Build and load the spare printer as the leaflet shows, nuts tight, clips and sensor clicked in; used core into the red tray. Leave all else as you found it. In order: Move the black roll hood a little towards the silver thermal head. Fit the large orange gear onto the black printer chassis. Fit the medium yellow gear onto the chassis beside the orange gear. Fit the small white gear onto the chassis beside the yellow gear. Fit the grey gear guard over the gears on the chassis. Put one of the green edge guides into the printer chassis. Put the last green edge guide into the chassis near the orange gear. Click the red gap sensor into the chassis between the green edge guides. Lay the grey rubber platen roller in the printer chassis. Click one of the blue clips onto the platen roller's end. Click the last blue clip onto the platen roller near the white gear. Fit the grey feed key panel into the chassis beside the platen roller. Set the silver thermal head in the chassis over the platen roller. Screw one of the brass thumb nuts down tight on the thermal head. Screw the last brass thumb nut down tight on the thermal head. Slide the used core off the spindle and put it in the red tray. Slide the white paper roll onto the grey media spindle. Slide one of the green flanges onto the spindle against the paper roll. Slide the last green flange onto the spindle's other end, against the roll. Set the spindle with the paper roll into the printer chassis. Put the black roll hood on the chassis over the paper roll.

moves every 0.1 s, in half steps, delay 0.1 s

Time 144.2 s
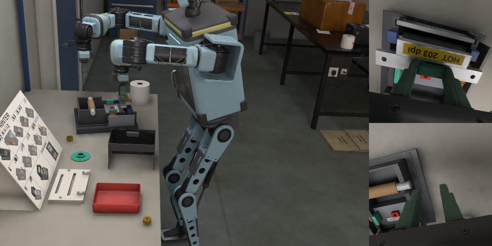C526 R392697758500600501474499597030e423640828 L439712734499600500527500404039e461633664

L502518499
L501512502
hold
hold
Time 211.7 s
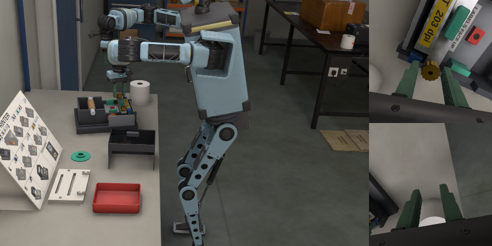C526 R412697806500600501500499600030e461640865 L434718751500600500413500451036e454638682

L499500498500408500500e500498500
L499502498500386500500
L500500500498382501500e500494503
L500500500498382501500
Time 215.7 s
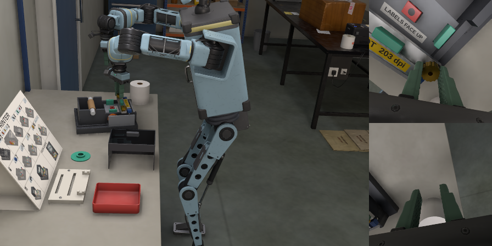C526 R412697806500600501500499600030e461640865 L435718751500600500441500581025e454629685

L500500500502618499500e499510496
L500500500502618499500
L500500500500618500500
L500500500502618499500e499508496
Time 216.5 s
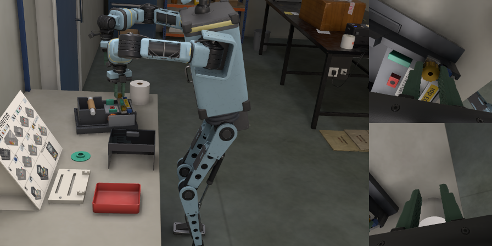C526 R412697806500600500500500600030e461640865 L435718751500600500591500542025e454634683

L499500498502618499500e500504497
L499500498500618500500
L497500500500618500500e500504500
L497500500500618500500
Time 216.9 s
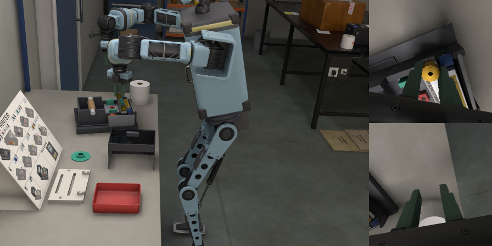C526 R412697806500600501500499600030e461640865 L435718751500600500590500456025e454635683

L497500500500618500500e500504500
L497500500500616500500
L498500501502618499500e500502500
L498500501502618499500
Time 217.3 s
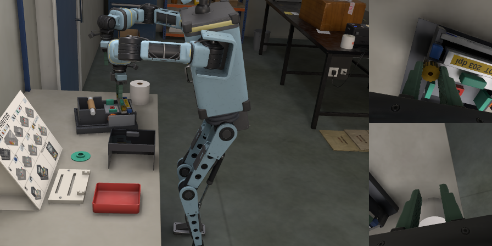C526 R412697806500600501500499600030e461640865 L435718751500600500524500403025e454636682

L498500501500618500500
L498500501502618499500e499502498
L498500501502618499500
L498500501503610500500
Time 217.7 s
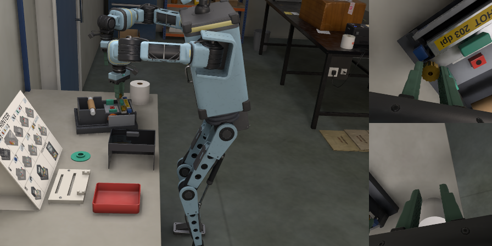C526 R412697806500600501500499600030e461640865 L435718751501600499441500420025e454637682

L498500501503570500500e502500499
hold
L500500503500504500500
hold
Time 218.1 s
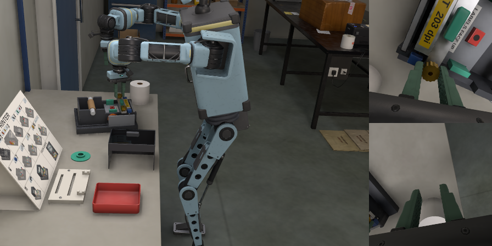C526 R412697806500600501500499600030e461640865 L435718751500600500413500451025e454637682

L500500503500500500511
hold
hold
hold
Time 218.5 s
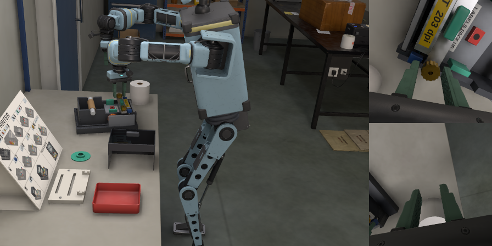C526 R412697806500600501500499600030e461640865 L434718751500600500413500451036e454637682

L500500500500490500500
L500500500500450500500
L500500500500408500500
L499500498500386500500e500494500
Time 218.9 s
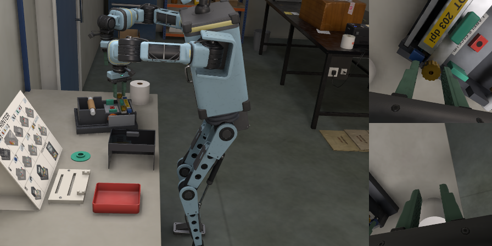C526 R412697806500600501500499600030e461640865 L434718752500600500428500431036e454638682

L499500498500382500500
L500500500498382501500
L502500499498382501500e500494503
L500500500500382500500
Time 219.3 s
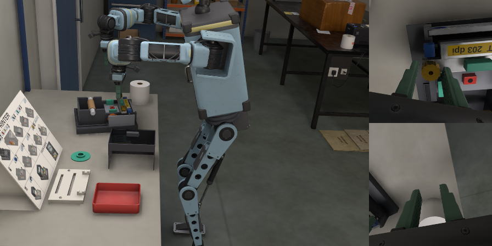C526 R412697806500600501500499600030e461640865 L434718751500600500507500400036e454637682

L499500498500382500500e500492503
L500500497499382498500
L502498499498382501500
L500500500498382501500e500492503
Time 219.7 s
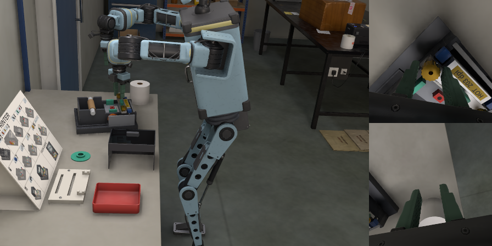C526 R412697806500600501500499600030e461640865 L434718751500600500581500442036e454636682

L500500500500384500500
L500500500500382500500e501492504
L502500499500382500500
L500500500498382501500e500492506
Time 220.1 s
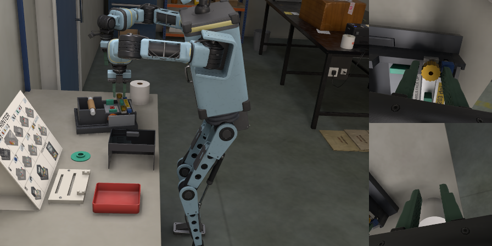C526 R412697806500600501500499600030e461640865 L434718751500600500597500526036e454634683

L503502500499382498500
L501500502500382500500e500490506
L498498501500382500500
L500500500498382501500
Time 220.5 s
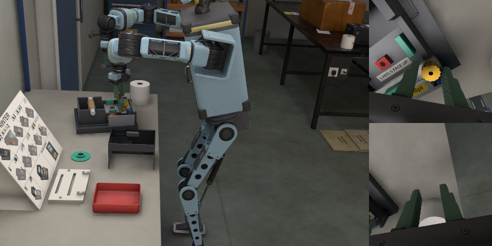C526 R412697806500600500500500600030e461640865 L435718751500600500532500595036e454632684

L500502500498382501500e500490506
L501500502500384500500
L501498502500384500500e501488507
L500498500500382500500
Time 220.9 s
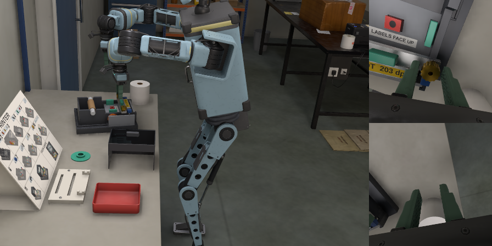C526 R412697806500600501500499600030e461640865 L435718751501600500457500590036e454631685

L497500500498382501500e501486507
L500502500500382500500
L498500501500390500500e502486509
L500500500500430500500
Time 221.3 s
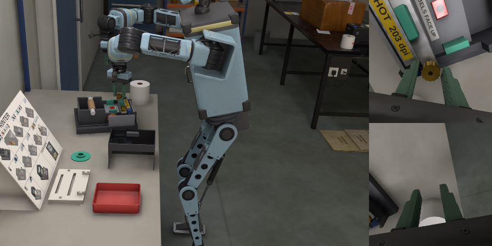C526 R412697806501600501500499600030e461640865 L435718751501600500403500525036e454629686

hold
hold
hold
L499498498498500501464
